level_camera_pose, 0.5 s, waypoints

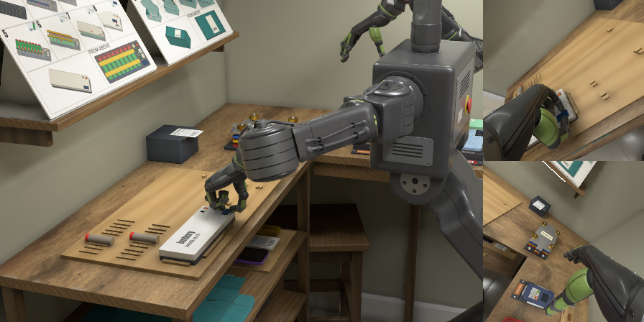R 331 454 2021, 0 100 0, -90 0 43, 96, tips 15 -12 123, 21 106 124, 4 106 125, -13 107 122, -28 104 102. L -54 688 1516, 2 100 0, 93 -2 -37, 4, tips 17 -33 106, 18 -59 108, 6 -45 65, -10 -42 58, -22 -41 52. Base. Camera 721, -1 35 94, 100 3 0
R583613755500600500410500543096t500500500i500500500m500500500r500500500l500500500 L486672629502600500593498463004t500500500i500500500m500500500r500500500l500500500 B500500500

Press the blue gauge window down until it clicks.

L486672629502600500593498463011t500505500i499494500m500500506r500501502l500500503
